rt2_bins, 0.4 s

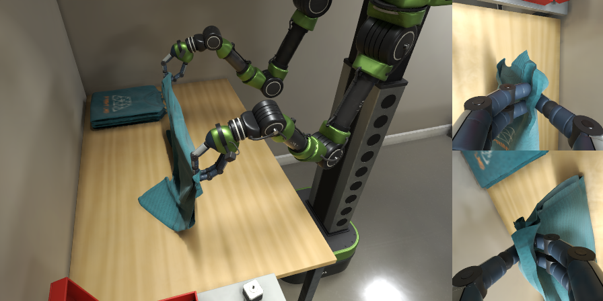R 665 -243 1113, 57 5 -82, -79 29 -54, 2, tips 0 -10 144, 12 9 147, -12 9 146. L 663 341 1112, 57 6 -82, 82 -15 56, 0, tips 0 12 145, 12 -4 146, -12 -5 146. Base. Camera 778 963 1716, -22 -74 -64, -96 28 1

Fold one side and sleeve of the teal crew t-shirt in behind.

0 130 129 127 128 128 128 255 128 128 128 128 128 128 128 128 128 130 129 127 128 129 128 255 128 128 128 128 128 128 128 128 128 116 124 128
